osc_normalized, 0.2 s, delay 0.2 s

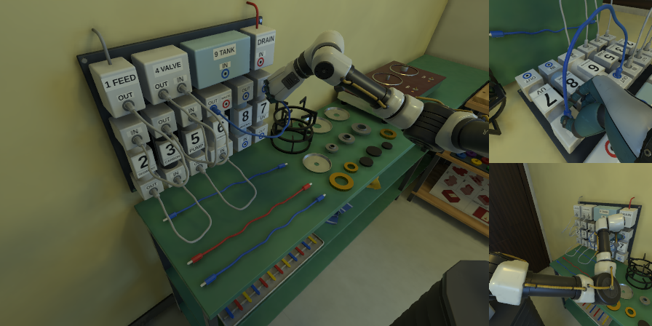R 532 -605 1084, 48 -71 -52, 50 71 -50, 5, tips 16 34 124, 19 63 125, 7 45 63, -10 43 56, -22 42 51. Base. Camera 436 169 1481, 17 -72 -67, -97 -24 1

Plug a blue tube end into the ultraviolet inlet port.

[-0.006, 0.003, 0.002, 0.000, 0.000, 0.000, 0.80, -0.002, -0.009, 0.000, -0.010, 0.001, 0.000, 0.000, -0.010, 0.036, 0.000, -0.008, 0.020, -0.003, -0.007, 0.023, 0.000, 0.000, 0.000]
